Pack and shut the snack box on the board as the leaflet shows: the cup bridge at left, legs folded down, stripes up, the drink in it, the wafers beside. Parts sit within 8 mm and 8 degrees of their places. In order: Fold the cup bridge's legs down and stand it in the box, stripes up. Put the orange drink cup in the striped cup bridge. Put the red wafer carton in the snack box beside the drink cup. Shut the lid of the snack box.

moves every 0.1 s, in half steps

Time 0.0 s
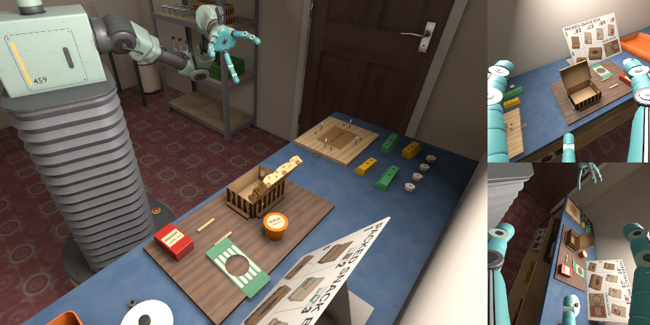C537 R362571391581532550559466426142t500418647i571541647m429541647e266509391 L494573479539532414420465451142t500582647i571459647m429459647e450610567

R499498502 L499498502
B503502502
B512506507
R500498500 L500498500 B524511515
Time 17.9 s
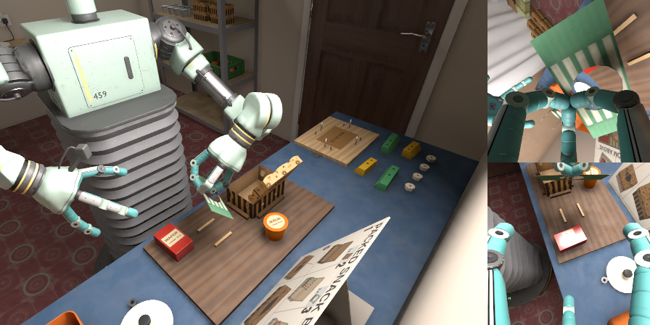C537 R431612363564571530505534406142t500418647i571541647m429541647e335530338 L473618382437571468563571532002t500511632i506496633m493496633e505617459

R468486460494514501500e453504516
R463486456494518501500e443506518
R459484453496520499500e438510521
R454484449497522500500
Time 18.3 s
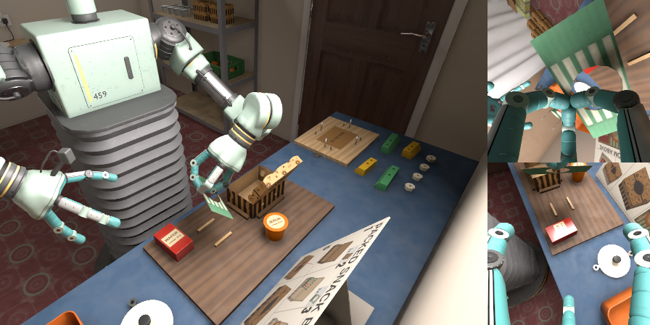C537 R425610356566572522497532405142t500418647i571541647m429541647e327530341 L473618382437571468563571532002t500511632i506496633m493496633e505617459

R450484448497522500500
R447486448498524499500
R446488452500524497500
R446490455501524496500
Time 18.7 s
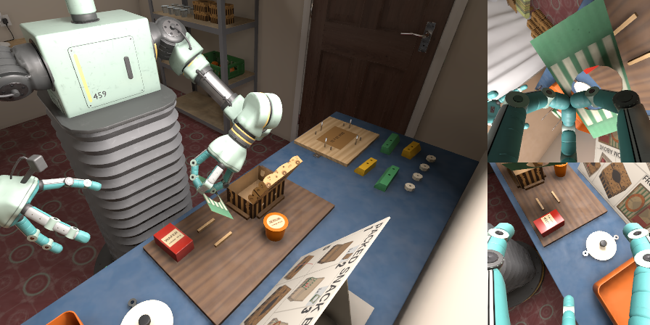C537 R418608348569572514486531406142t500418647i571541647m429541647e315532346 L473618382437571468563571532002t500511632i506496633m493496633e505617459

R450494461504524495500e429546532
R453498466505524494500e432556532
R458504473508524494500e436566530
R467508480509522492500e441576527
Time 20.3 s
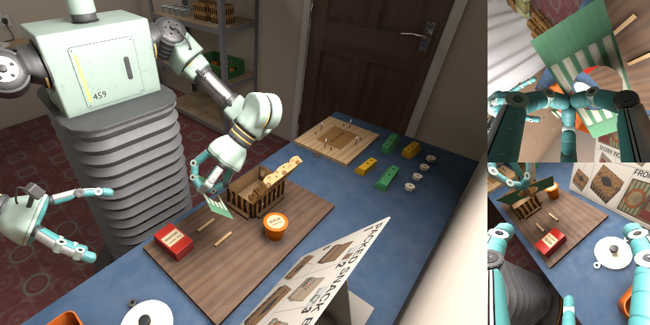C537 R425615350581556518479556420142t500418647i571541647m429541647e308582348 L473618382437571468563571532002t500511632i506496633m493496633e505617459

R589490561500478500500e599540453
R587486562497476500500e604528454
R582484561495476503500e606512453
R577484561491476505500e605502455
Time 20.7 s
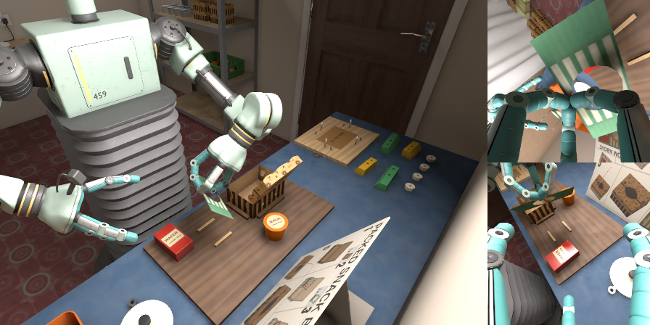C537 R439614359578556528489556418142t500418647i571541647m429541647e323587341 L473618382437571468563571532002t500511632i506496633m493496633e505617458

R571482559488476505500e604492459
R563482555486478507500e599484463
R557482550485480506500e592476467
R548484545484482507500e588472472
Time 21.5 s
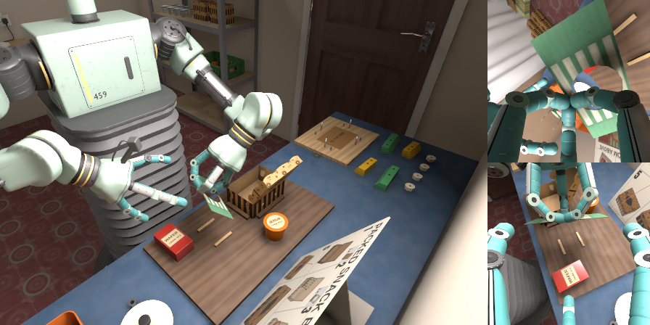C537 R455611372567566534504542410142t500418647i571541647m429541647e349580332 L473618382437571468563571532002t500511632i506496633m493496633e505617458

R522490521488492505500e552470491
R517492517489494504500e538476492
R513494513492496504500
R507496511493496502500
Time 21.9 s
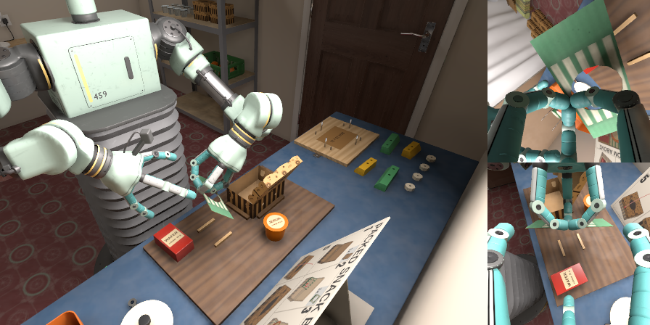C537 R458610375564570532506537407142t500418647i571541647m429541647e356576331 L473618382437571468563571532002t500511632i506496633m493496633e505617459

hold
hold
hold
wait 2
R509510508
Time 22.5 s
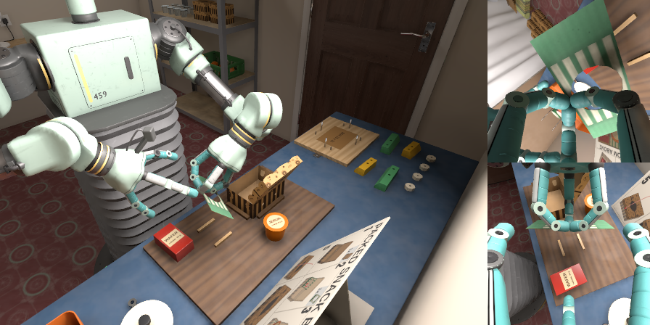C537 R459610375563571532507535407142t500418647i571541647m429541647e357575330 L473618382437571468563571532002t500511632i506496633m493496633e505617459

R521524512497500500500
R532538518497502500500
R537544521496502499500
R540546520496502499500
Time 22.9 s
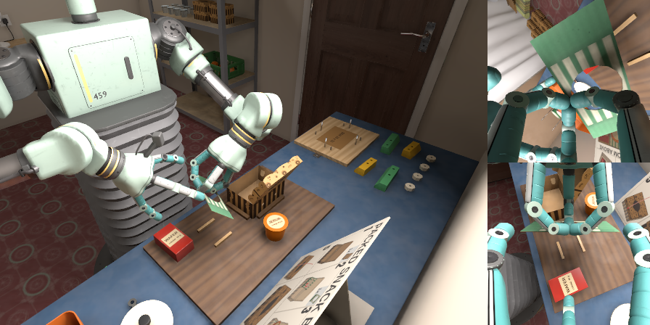C537 R462614377563571531507534406142t500418647i571541647m429541647e361578331 L473618382437571468563571532002t500511632i506496633m493496633e505617459

R536546519496502499500
R525544513
R514540509
R499534502
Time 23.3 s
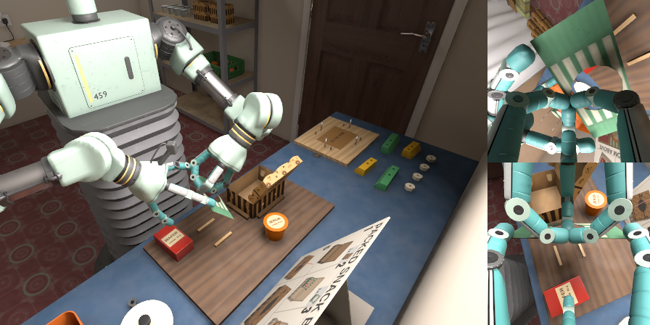C537 R467622379564571529506533406142t500418647i571541647m429541647e366583332 L473618382437571468563571532002t500511632i506496633m493496633e505617459

R490530497
R484528494
R482526493
R482524490
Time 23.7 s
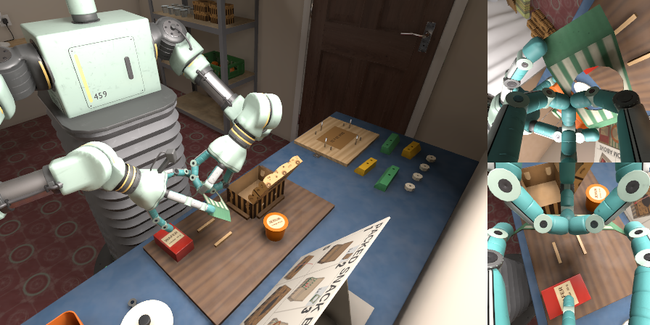C537 R466626378564571529506533406142t500417646i573541646m429541647e364586333 L473618382437571468563571532002t500511633i506496633m493496633e505617459

R486518488497498500500i498501501 L500496503
R502504478493492496500i497501501
R523490470485484493500t500502501
R534482463484482492500
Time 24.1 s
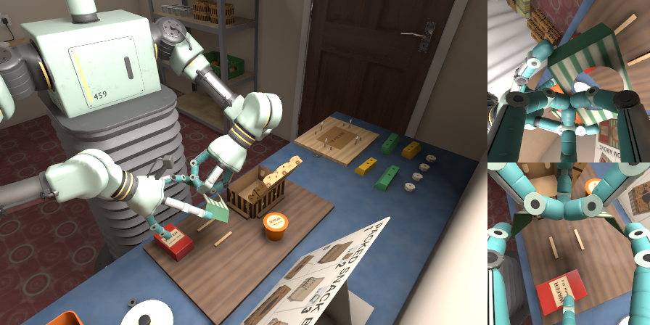C537 R465628375564571529510530405142t500417646i571542646m429541647e362586333 L473618382437571468563571532002t500511633i506496633m493496633e505617459

R537480465485484493500i498499501
Ri500499500
R512490492
R494496511502502501500
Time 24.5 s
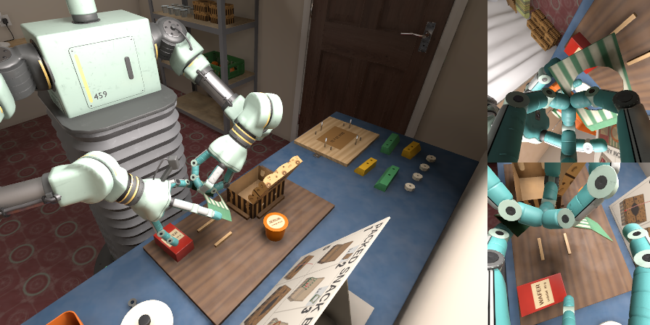C537 R470626371564571529517524404142t500418647i570541647m429541647e365583332 L473618382437571468563571532002t500511633i506496633m493496633e505617459

R480502530505508504500
R466508547513516506500
R457510561521524509500
R460504573527530512500
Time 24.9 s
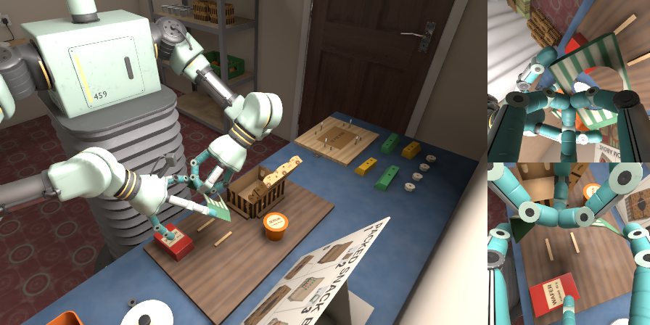C537 R466627376564571529511529405142t500419647i571541647m429541647e364585333 L473618382437571468563571532002t500511633i506496633m493496633e505617459

R469494581528530513500t500499500
R482488566521522509500
R491490539
R501490498498498499500i499498501
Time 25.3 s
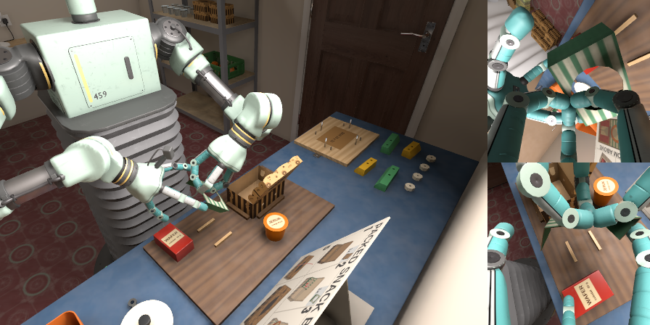C537 R462627386564571529496540409142t500418647i572543646m429541647e364589334 L473618382437571468563571532002t500511633i506496633m493496633e505617459

R508488465489488494500
R505476447485482493500i499497501
R496466445485484493500i499498501
R492468460488488495500e479458488
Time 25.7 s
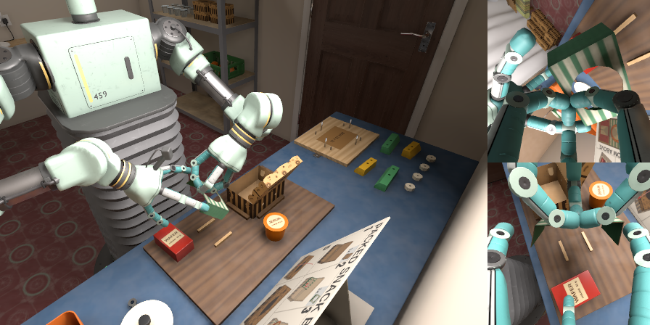C537 R463624380564571529503535406142t500418647i571540647m429541647e362585333 L473618382437571468563571532002t500511633i506496633m493496633e505617459

Ri500501500
hold
hold
R500498500500500500500
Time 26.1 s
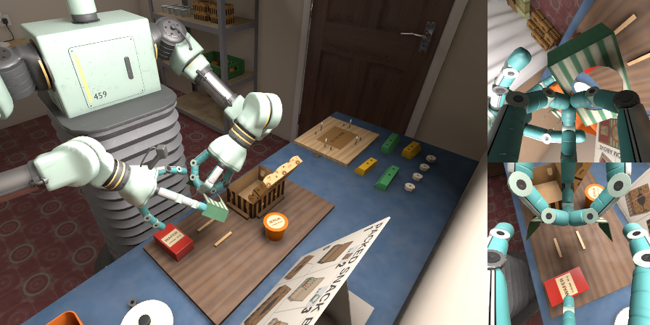C537 R462622377564571529507532406142t500418647i571541647m429541647e361582332 L473618382437571468563571532002t500511633i506496633m493496633e505617459

hold
hold
Rt500505500i497498500m503498500 L501496508500498497500
Rt500512500i490494500m510494500 L503494521502496491500
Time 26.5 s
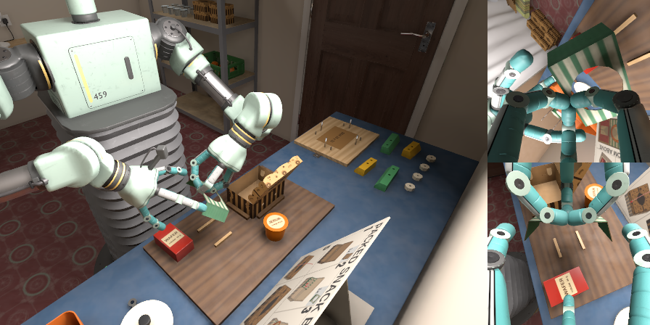C537 R462622377564571529506533406142t500421647i568540647m432539647e361582332 L473618383437571468563570532002t500511633i506496633m493496633e505617459

R499496504m510494499 L507490545505490481500e530484533
Rt500509499i492495499m509495499 L514488571509484471500e546472551
Rt500506499i492495499m510495499 L526488600513476456500e567454576
Rt500506499i491495499m511494500 L541494620516468446500e581428596
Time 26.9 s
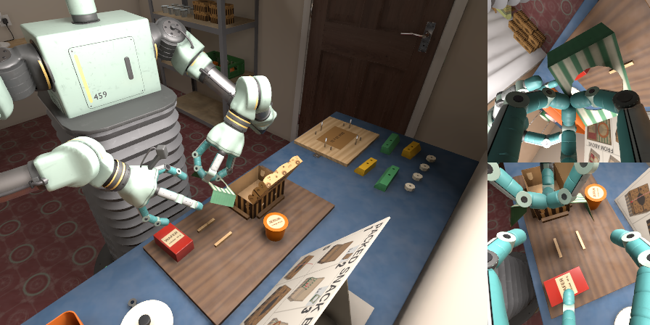C537 R462622377564571529506533406113t500434647i556532647m445532646e361582332 L476617393453582467571558541002t500511633i506496633m493496633e511614465

Rt500506500i490494500m511493501 L563504625517462439500e588406610
Rt500507500i489494500m511493500 L585516620517460433500e586392616
Rt500508500i489494500m511494500 L606530601517460433500e572388604
R500500503t500508500i491495500m504498500 L617540582514460433500e558390590
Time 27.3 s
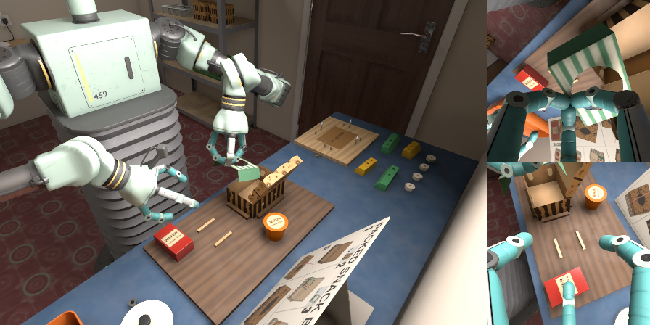C537 R462622377564571529506533406087t500443646i543525646m458524646e361582332 L490621410491594468575527560002t500511633i506496633m493496633e524599482

R500506513499498502500t500508500i496497500m504498500 L612546562511464439500e542404569
R503512528499494502500t500509500i497498500 L598546545508468447500e528424544
R505528559497486503500t500509500 L571538528506476461500e518450523
R508540590498478506500i488493498m512493498 L546528517503484474500e509468508
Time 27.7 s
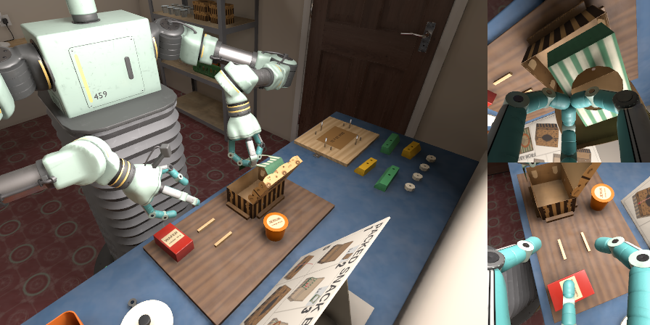C537 R463624382562572531510532406075t500454647i539522646m461523646e363583332 L506628417521594473568505573002t500511633i506496633m493496633e529586491

R513554622495472509500t500502500i499500500m501500500
R514564642495466509500 L510506503501496493500
R518570653494464511500m495503501 L503500503
R522572651495462509500
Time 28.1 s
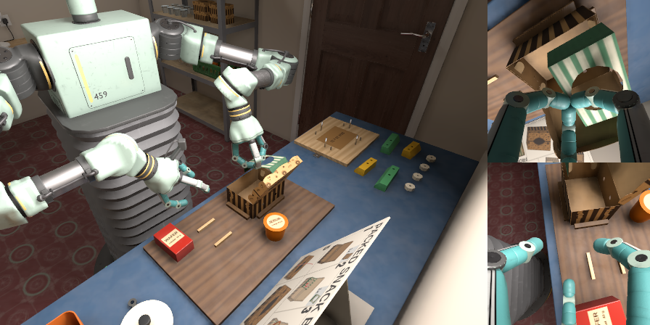C537 R466635403552576539524531408073t500455647i538522646m462522647e378589335 L508629418526593475566502575002t500511633i506496633m493496633e530584491

R531574635496464507500
R539572613498466506500
R540564583498472506500 L497498500
R539550556499478504500
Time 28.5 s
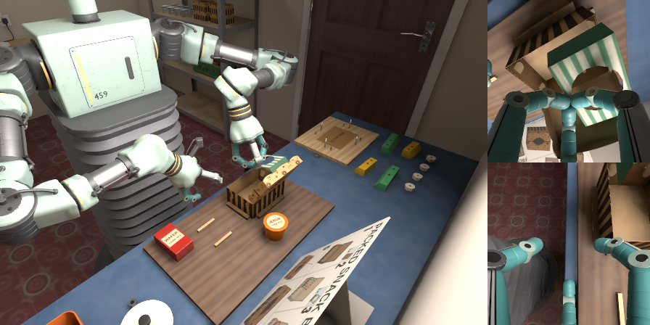C537 R471646420542578546539530413073t500455647i538522646m462523647e395596343 L508629418526593475566502575002t500511633i506496633m493496633e530584491

R531534531
R521520515502492501500
R511508506500496500500
hold
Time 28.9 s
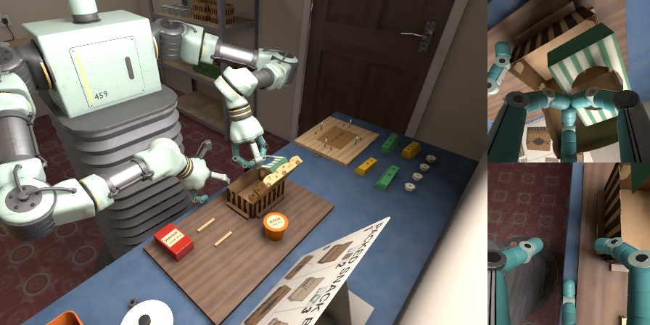C537 R475649423538579548543531415073t500455647i538522646m462523647e401597347 L508629418526593475566502575002t500511633i506496633m493496633e530584491

hold
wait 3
R497498497 L496498499
R495498496
hold
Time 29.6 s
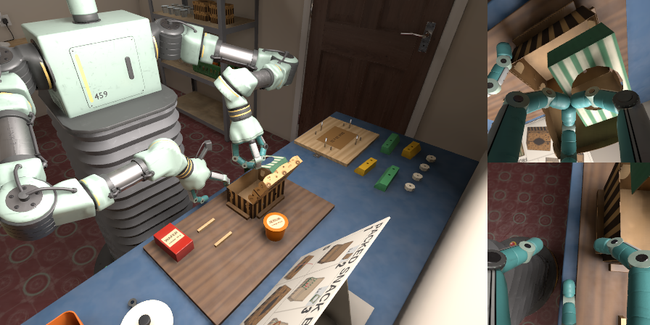C537 R475650422538579548543531415073t500455647i538522646m462523647e401597347 L508629418526593475566502575002t500511633i506496633m493496633e530584491

hold
L496496499
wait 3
L497502500
L498508499502500501500e502498501
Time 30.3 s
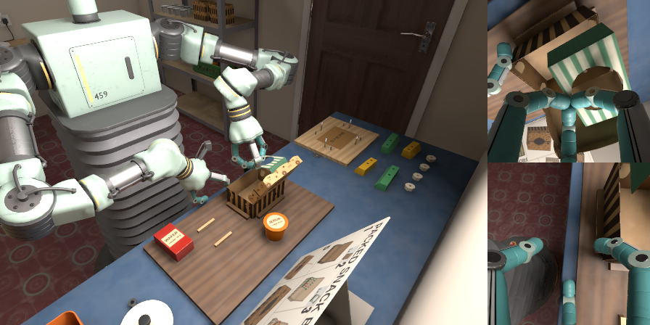C537 R475650422538579548543531415073t500455647i538522646m462523647e401597347 L508629417526593475566502575002t500511633i506496633m493496633e530584491

L498518499502500504500e500498500
L497526497503500505500
L494528501506500508500
L492528504508500509500
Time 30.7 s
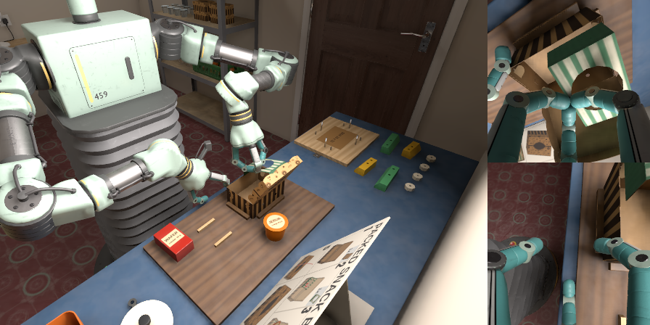C537 R475650422538579548543531415073t500455647i538522646m462523647e401597347 L508633417524594476566502575002t500511633i506496633m493496633e530584491

R497496500 L488522508509500510500
L484518513511500512500
L481514513513500513500
L481512513514502514500
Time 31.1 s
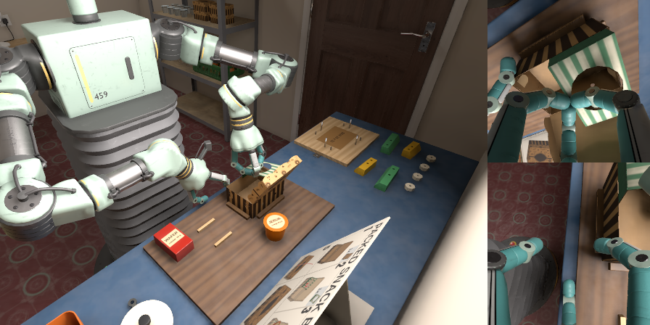C537 R475649422538579548543531415073t500455647i538522646m462523647e401597347 L506637419518597481566502575002t500511633i506496633m493496633e529586491

L487512510516500518500
L491512505519500521500
L496514502521500522500
L498516499521500522500
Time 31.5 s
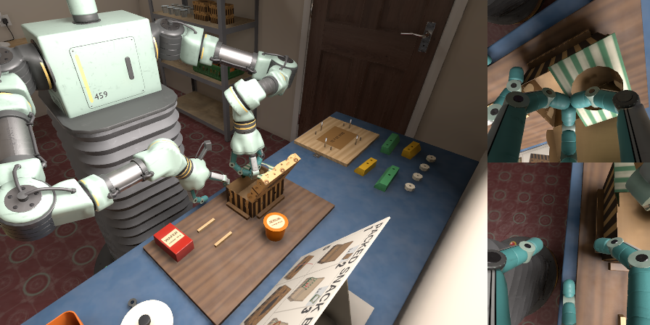C537 R475649422538579548543531415073t500455647i538522646m462523647e401597347 L505639420508599490566502575002t500511633i506496633m493496633e529586489

L503518497517500517500
L505518494511500512500
L508518491
L509518489502500501500
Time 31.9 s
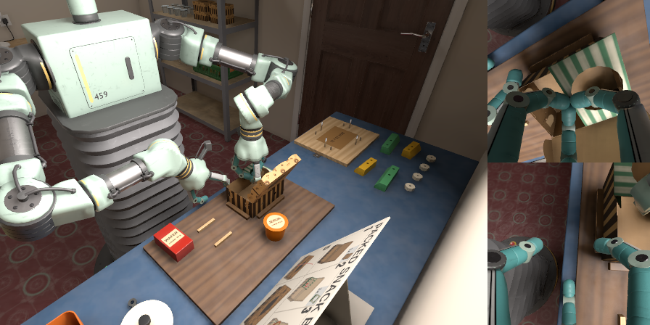C537 R475649422538579548543531415073t500455647i538522646m462523647e401597347 L505642419500600498566501575002t500511633i506496633m493496633e529587487

L509520489
L508524491
L505532494498500499500
L501538496
